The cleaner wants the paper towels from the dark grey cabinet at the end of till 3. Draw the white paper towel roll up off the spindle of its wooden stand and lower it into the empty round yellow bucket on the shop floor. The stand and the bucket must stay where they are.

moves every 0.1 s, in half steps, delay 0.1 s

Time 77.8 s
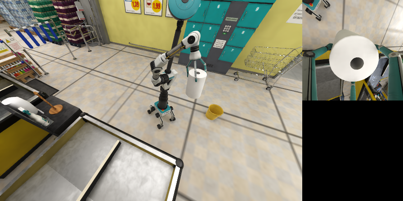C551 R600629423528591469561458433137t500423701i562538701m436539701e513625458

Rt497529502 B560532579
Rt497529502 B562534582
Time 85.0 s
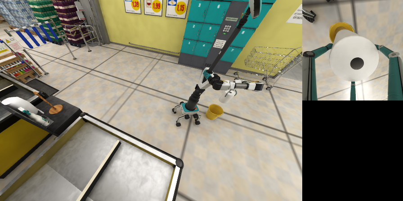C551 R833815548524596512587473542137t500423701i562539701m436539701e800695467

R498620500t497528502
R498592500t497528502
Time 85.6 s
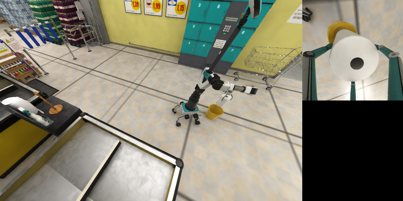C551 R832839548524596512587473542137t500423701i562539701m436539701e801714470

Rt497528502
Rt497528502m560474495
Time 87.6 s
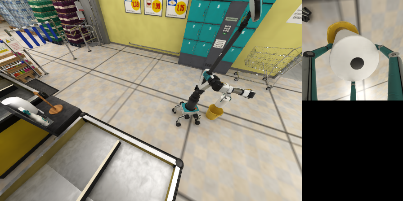C551 R832849548523597512587474542137t500423701i563539701m437540701e803728466

R498554502t498528502m559473495e516588480
R500554502t498528502e518586482
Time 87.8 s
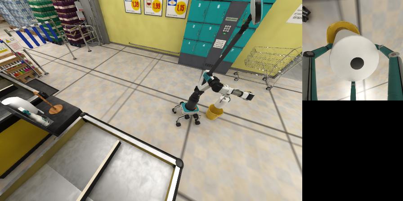C551 R832855548523597512587474542137t500424701i563538701m437540701e804738464

R500554502t498528502i446477496e516588480
R500546502500500498500t498529502m559472494e516586478
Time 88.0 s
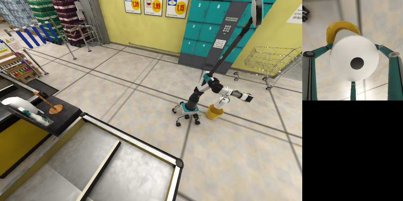C551 R832859548522597512587474542137t500423701i563538701m437540701e805742463

R500534502t498529502e516582474
R502514500500500496500t498529502m558473495e510562476
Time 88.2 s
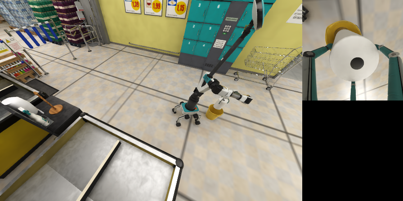C551 R832864548523597512587474542137t500424701i563539701m437539701e807751461

R502502500t498528502e504538484
Rt498528502
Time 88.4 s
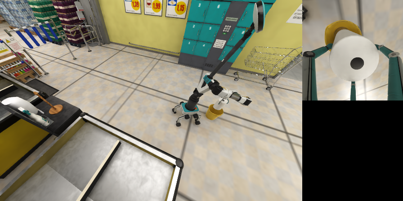C551 R832866548523597512587474542137t500424701i563539701m437540701e808754460

Rt498529502m559472494
Rt498529502
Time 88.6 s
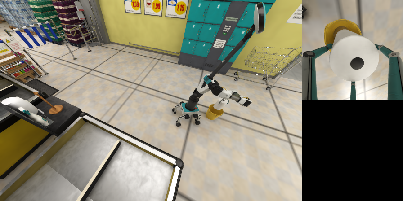C551 R833865548524596513587473542137t500424701i563539701m437540701e808755459

Rt498529502m559472495
Rt498529502m558472495
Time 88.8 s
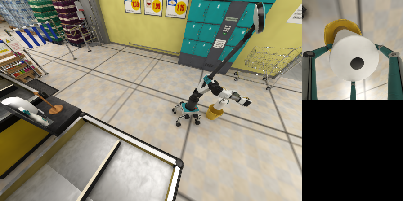C551 R833865548524596512587473542137t500424701i563539701m437539701e808756459

R498500500t498529502
R496516500t498529502
R494538498t498529502
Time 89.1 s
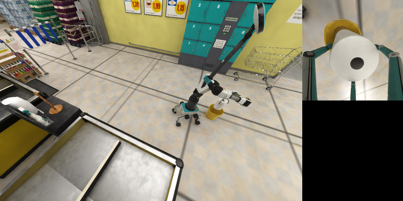C551 R833865548524596512587473542137t500424701i563539701m437539701e808756459

R494570498t498528502
R494600496502500500500t498528502
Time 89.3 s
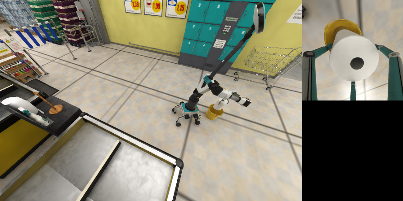C551 R832867548524596512587473542137t500424701i563539701m437539701e807757459

R494624498t498529502
R496638498t498529502
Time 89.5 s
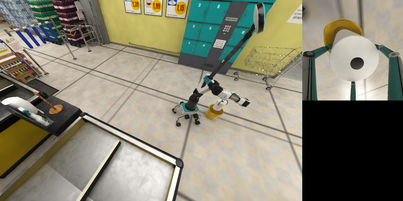C551 R832874547524596512587473542137t500423701i563539701m437539701e807761461

R496646500t498529502
R496648500t498529502
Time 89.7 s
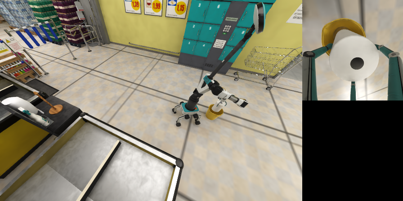C551 R832888547523596513587473542137t500423701i563539701m437539701e805770464

R496650500t498529502
R496648500t498528502
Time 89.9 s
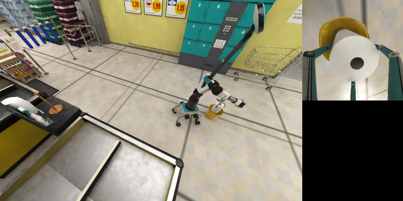C551 R832897547523596513587473542137t500424701i563539701m437539701e804774466

R498644498t498528502i446478496
R498636500t498529502
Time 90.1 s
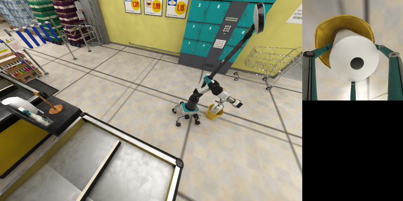C551 R832911547523596513587473542137t500423701i563539701m437539701e800784473

R498620500t498529502
R496604500t498529502
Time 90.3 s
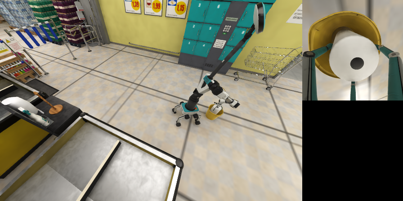C551 R832920547523596513587473542137t500423701i563539701m437539701e799787475

R496586500t498529502
R496570500t498529502
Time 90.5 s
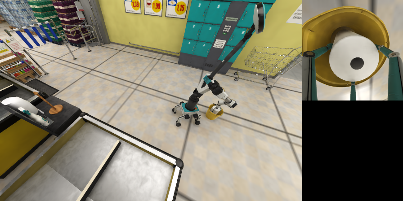C551 R832931547523596513587473542137t500424701i563539701m437539701e794795481

R498556500t498529502i446477496
R500546500t498529502
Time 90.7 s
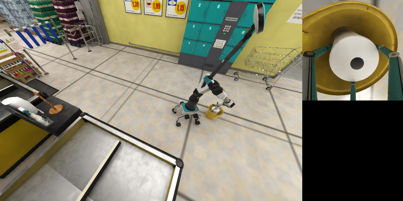C551 R832937547523596513587473542137t500424701i563539701m437539701e792799485

R498538498t498529502
R498530500t498529502
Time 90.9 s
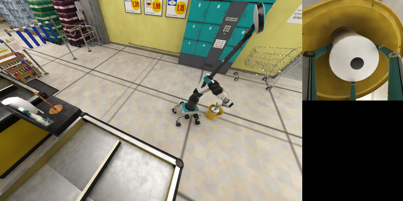C551 R832940547523596513587473542137t500423701i563539701m437539701e791800486

R498524500t498529502
R498518502t498529502
